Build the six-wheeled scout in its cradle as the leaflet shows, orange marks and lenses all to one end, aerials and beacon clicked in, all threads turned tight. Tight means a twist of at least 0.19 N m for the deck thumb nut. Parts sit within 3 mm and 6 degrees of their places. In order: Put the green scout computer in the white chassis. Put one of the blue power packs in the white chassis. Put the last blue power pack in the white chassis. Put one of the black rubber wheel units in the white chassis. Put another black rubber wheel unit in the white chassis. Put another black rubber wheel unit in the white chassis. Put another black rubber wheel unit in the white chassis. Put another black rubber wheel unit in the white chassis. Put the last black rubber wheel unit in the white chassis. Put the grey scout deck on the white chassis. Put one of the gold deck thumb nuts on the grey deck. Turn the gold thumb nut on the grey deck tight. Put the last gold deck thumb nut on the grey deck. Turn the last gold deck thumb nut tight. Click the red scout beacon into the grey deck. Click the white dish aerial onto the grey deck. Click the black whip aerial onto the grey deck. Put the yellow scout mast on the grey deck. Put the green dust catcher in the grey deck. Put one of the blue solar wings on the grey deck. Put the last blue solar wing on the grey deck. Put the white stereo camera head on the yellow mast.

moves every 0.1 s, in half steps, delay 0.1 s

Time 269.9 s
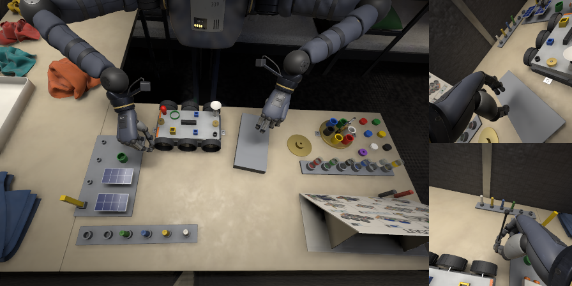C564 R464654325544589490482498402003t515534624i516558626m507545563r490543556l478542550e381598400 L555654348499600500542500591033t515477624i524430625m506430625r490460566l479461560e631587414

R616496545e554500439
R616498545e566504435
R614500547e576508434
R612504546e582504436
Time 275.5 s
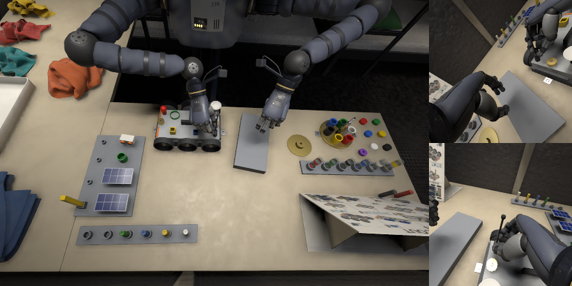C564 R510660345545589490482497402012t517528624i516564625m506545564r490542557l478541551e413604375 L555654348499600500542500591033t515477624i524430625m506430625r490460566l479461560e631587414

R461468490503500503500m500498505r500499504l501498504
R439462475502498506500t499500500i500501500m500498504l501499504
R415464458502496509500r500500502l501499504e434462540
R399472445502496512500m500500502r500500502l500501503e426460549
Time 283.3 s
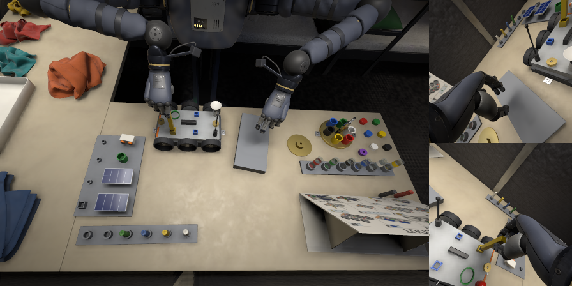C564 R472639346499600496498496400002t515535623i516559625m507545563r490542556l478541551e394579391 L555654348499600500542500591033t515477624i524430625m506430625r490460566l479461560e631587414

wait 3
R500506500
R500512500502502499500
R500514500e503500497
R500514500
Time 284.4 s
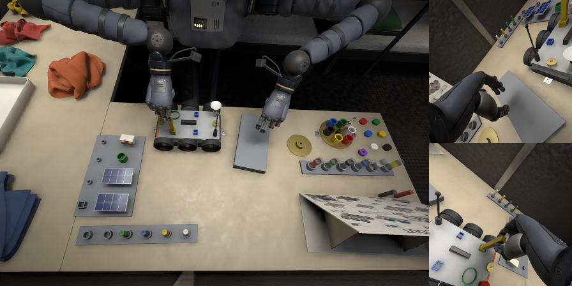C564 R472644346500600497497497400002t515535623i516559625m507545563r490542556l478541551e395581389 L555654348499600500542500591033t515477624i524430625m506430625r490460566l479461560e631587414

R498514501t502512496i501487495r500501499l500501500
R498512501
R500506500
R500502500
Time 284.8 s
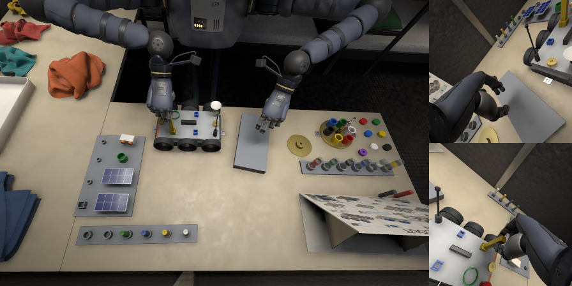C564 R472647346500600497497497400002t516535623i516559624m507545563r490543556l478542551e395583389 L555654348499600500542500591033t515477624i524430625m506430625r490460566l479461560e631587414

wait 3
Rt501506498i501494498
R500498500t499500500i500499500
Rt500499500i500501500
R500496500t500498500i500503500
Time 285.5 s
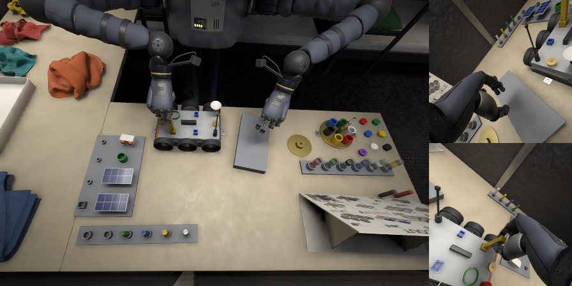C564 R472647346500600497497497400004t515534624i516560625m507545563r490543556l478542551e395583389 L555654348499600500542500591033t515477624i524430625m506430625r490460566l479461560e631587414

R500484500t501497500i500504500
R500470500t501496500
R500460503t500496500i500503500m500499503r500498502l500499502
R496458501500498500500t499496500i499503500r500499504
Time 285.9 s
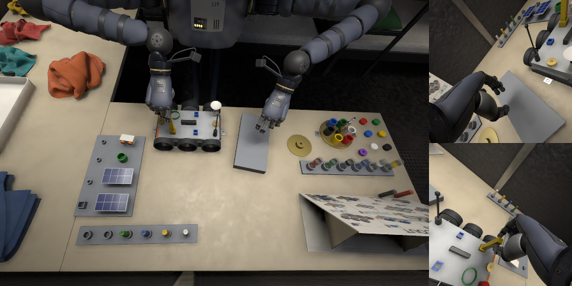C564 R472641347500600497497497400010t516530624i516564625m507545563r490542556l478542551e394580390 L555654348499600500542500591033t515477624i524430625m506430625r490460566l479461560e631587414

R478470489500486500500m500500506r500497505l501498506e473490530
R456488477503472500500t499495501i499505501m500499504r500499506l501499503
R434514466503458500500t500490501i500510501m500500503
R422538460502450499500m500498504r500500504l501499503
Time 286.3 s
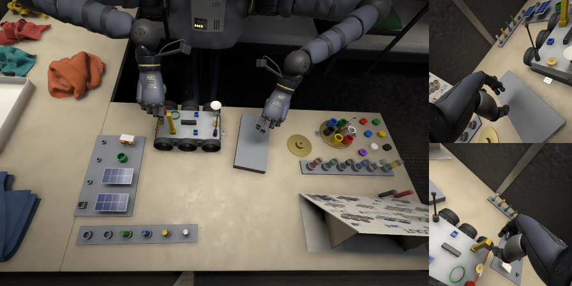C564 R464638342500600498517498401018t515524624i515570626m507544569r490540563l478540556e385582399 L555654348499600500542500591033t515477624i524430625m506430625r490460566l479461560e631587414

R415554458502448499500t500494500m500499504
R417558457500448500500m500500505r500500502
R422558457500450500500l500500502e477530529
R425560460500452503500
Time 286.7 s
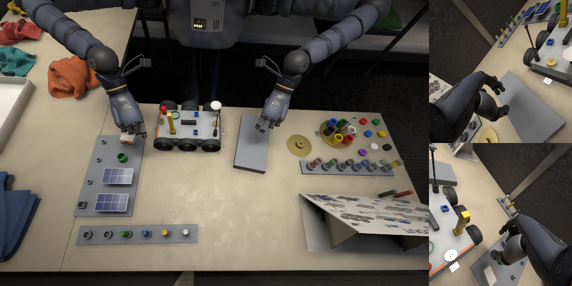C564 R446651333501600500553500415027t515518624i515576626m507543574r490540566l479539559e376592409 L555654348499600500542500591033t515477624i524430625m506430625r490460566l479461560e631587414

R426562459498452501500
R427566461500452500500
R438560468500460500500
R456550477498468501500
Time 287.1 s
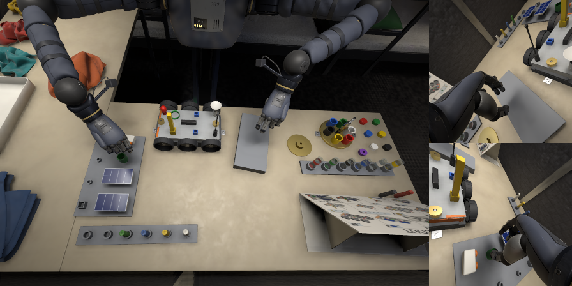C564 R430664325501600501577500437027t515518624i515576626m507544574r490540566l479539560e376600407 L555654348499600500542500591033t515477624i524430625m506430625r490460566l479461560e631587414

R473538486498480501500
R487526493500490503500
R493512498
R497504500500498500500
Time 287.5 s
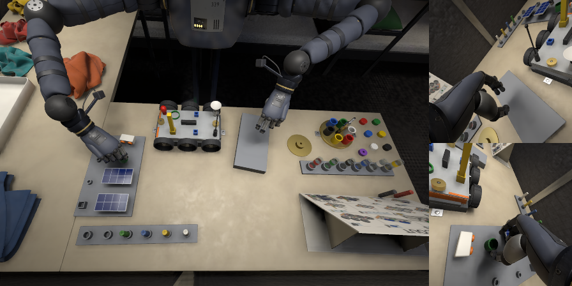C564 R426671323500600500583500444027t515518624i515576626m507544574r490540566l479539560e377604405 L555654348499600500542500591033t515477624i524430625m506430625r490460566l479461560e631587414

hold
hold
hold
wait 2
R500520500
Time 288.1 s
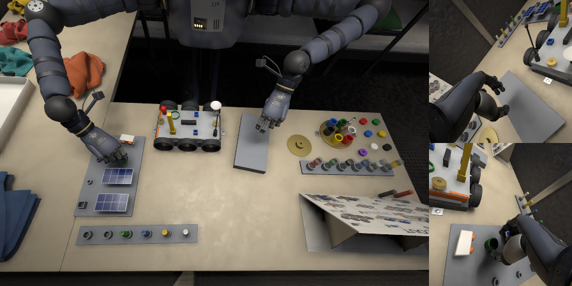C564 R426671322500600500583500445027t515518624i515576626m507544574r490540566l479539560e377604405 L555654348499600500542500591033t515477624i524430625m506430625r490460566l479461560e631587414

R500540500t500505500i500494500
R500540500
R500526500498500501500t500505500i500493500
R500512500t500501500i500497500
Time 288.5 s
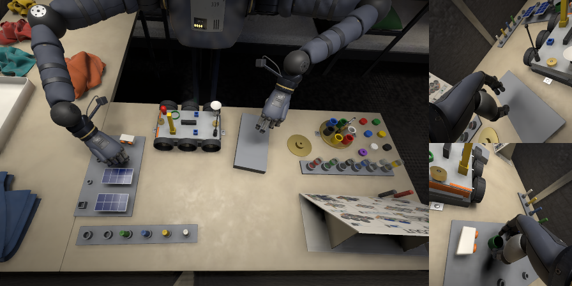C564 R426678322500600500583500445020t515522625i515570626m507544574r490540566l479539560e378607404 L555654348499600500542500591033t515477624i524430625m506430625r490460566l479461560e631587414

Rt500504499i500493498m500500499l500500499
Rt500503500i500499500m499500500
Rt500503499i500495499
Rt500508498i501492498m500500498r500501498l501500498
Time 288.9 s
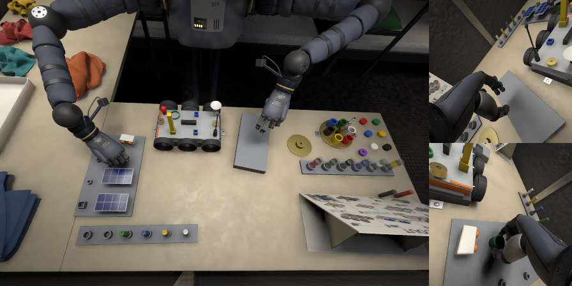C564 R426678322500600500584500445017t515524624i515568626m506544574r490540566l478539559e378607404 L555654348499600500542500591033t515477624i524430625m506430625r490460566l479461560e631587414

Rt501511498i502487497m500500497r500500497l501501497
R501496502m500500497r500500497e500492500
R500492500m500500497r500500497l501501498e500490500
R500488500m500500497r500500497l500500498
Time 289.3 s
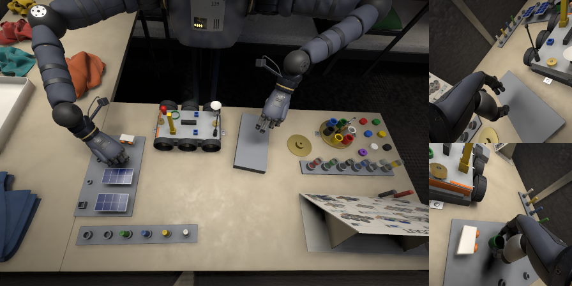C564 R426678322500600500583500445016t515524624i516566625m506544571r490540562l479540556e378606404 L555654348499600500542500591033t515477624i524430625m506430625r490460566l479461560e631586414

R500488500t501511497m500500497l500500498
Rm500500497r500500497l500500498
hold
Rm500500497r500501497l500501498
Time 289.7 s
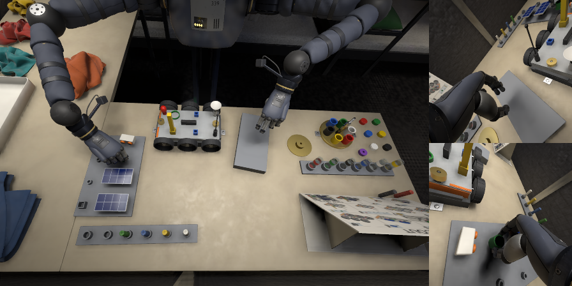C564 R426676322500600500583500445015t515525624i516566625m506544567r490540559l479540553e378605404 L555654348499600500542500591033t515477624i524430625m506430625r490460566l479461560e631586414

hold
R501496502m500500497l500501498
R503474503500498500500
R508448509500496500500m500501498r500501499l500501499
R523426522500488500500
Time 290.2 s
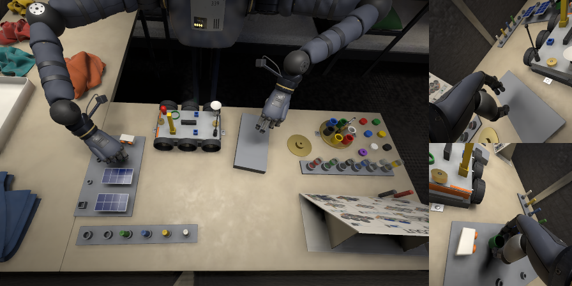C564 R427672323499600500584500446015t515525624i516566625m506544564r490541557l478541551e377604405 L555654348499600500542500591033t515477624i524430625m506430625r490460566l479461560e631586414

R539410536500478500500e493468513
R552410548502470499500t502511498r499502499e496464508
R563420560502464499500
R571430566500460500500
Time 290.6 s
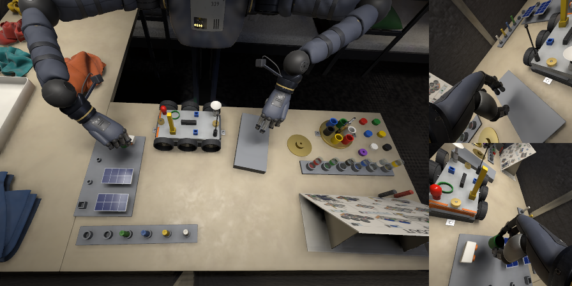C564 R436654332500600500592500462016t516525624i516566625m506545563r490543556l478542551e376597408 L555654348499600500542500591033t515477624i524430625m506430625r490460566l479461560e631587414

R575440571500456500500
R580456577502452499500
R584470579502452499500
R587492579503452500500e520490471
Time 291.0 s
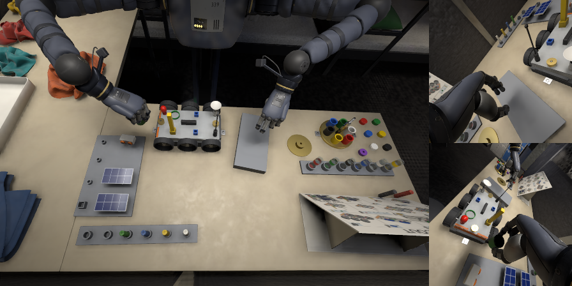C564 R453642347500600499600500495016t516525624i516566625m506545563r489543556l478542551e378594405 L555654348499600500542500591033t515477624i524430625m506430625r490460566l479461560e631587414

R584516576503452500500e525494464
R570544565502460499500
R553566550502470499500
R531570532502480499500
